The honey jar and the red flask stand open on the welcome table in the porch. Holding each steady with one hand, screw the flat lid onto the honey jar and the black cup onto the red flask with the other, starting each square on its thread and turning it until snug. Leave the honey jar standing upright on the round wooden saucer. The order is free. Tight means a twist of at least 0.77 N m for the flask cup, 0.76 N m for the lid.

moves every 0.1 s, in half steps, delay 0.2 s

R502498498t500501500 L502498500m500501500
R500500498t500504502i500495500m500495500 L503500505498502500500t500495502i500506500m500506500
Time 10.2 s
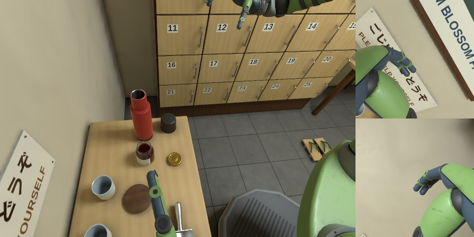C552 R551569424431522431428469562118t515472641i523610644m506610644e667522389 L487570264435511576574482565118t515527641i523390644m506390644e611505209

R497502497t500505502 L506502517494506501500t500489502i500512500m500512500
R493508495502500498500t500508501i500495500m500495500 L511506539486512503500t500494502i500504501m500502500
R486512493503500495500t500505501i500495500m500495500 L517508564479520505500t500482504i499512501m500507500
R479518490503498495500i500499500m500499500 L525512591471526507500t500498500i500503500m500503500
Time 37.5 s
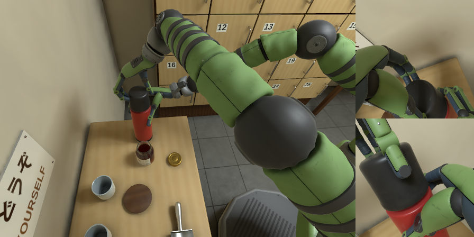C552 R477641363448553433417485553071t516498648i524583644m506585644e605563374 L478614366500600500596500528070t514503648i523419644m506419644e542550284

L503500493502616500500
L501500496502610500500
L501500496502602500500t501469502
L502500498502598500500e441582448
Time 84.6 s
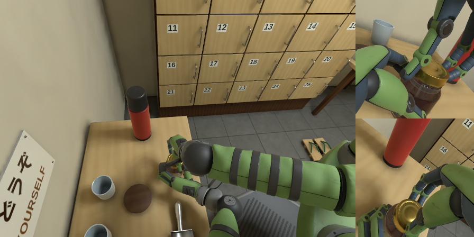C552 R512654324499600500474500596056t512507647i525579644m506578644e610573273 L513670326478553582597514517068t514500648i523418644m506416644e524615200

R502500500500514500500t513539500m499487496
R500500500500518500500
R500502500502522502500
R502504502502520500500
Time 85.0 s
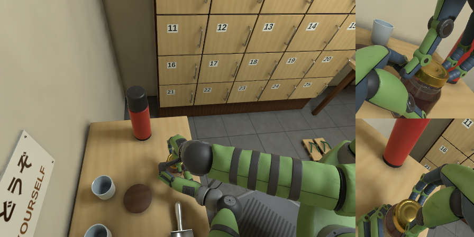C552 R512653323500600500475500597057t513507647i525579644m506578644e610574273 L513670326478553582598514517068t514500648i523418644m506416645e524615199

hold
hold
Rt507539500m500486496
hold
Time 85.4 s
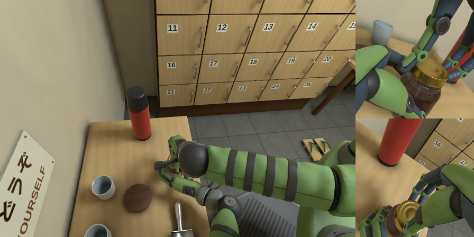C552 R512653323499600499483501599056t517506647i525578644m505578644e609575274 L513670326478553582598514517068t513500648i523418644m506416645e524615199

hold
R502498502500500500500 Lt506471502i497527493m500517495
hold
hold
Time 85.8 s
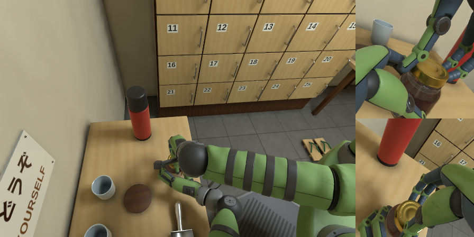C552 R512653323500600499484501599056t516507647i525578644m506578644e609575274 L513670326478553582597514517068t513500648i523418644m506416645e524615200

Rt506539501
R502498500500500500500
hold
hold
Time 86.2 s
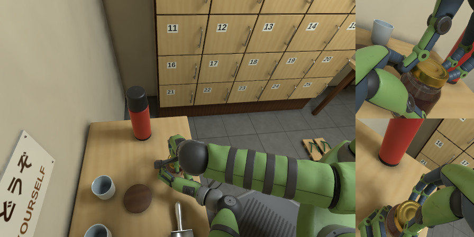C552 R512653323500600498482502598056t516507647i525578644m505578644e609575275 L513670326478553582597514517069t514501647i523418644m507416645e524616200

R504498501
hold
Rt503519501i497487497m500492498
Rt500499500i500499500m500499500
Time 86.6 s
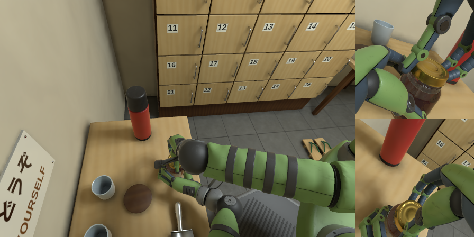C552 R512653323500600497481503598055t516508648i525578644m505579644e609574275 L513670326477553582597514518070t514501647i523418644m507416645e524616200

Rt500499501i500501500m500501500
Rt501505499i500502500m500501500
Rt501501499i500502500m500502500
Rt501501499
